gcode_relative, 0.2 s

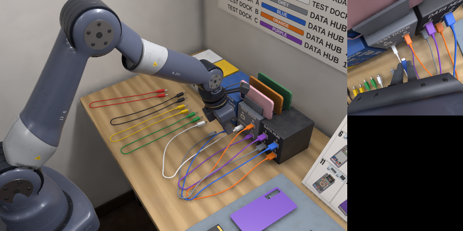R 594 -202 71, 25 -14 -96, -47 -88 1, 13. Camera -18 -600 771, 53 54 -66, 65 -75 -9

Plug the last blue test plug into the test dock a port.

G91 G1 X24.8 Y-0.4 Z7.2 A0.1 B0.0 C5.8 S0.0
